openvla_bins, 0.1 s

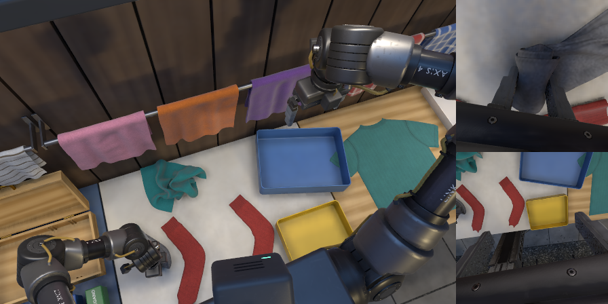R 196 -94 788, -1 42 91, 92 -35 17, 110. L -249 391 1210, -1 38 93, -16 -91 37, 36. Camera 1284, 0 -42 -91

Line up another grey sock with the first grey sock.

128 128 128 128 128 128 255 128 126 127 121 129 127 79
